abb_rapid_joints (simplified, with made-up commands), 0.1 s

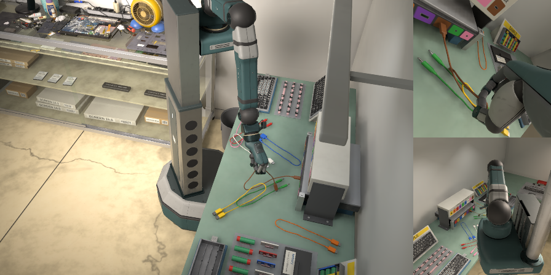R joints 94 68 93 -20 -15, 26 -593 85, -16 -3 -99, 14 -99 1, 0, tips 18 40 105, 20 49 107, 7 45 63. Torso joints 858. Base. Camera -495 -1496 1255, 24 68 -69, 95 -33 0
MoveAbsJ [93.9,67.7,93.5,-19.5,-14.8], v10, fine, tool0;
g_MoveTo 0.0;
Set_thumb [17.7,40.5,105.2];
Set_index [19.7,48.7,106.6];
Set_middle [6.7,45.1,62.7];
Set_torso [858.4];
Set_base [0.0,0.0,0.0];

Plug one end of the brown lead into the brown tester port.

MoveAbsJ [94.4,64.6,99.5,-23.4,-21.5], v300, fine, tool0;
g_MoveTo 0.3;
Set_thumb [21.6,61.7,89.1];
Set_index [24.8,28.5,89.5];
Set_middle [6.7,44.3,63.3];
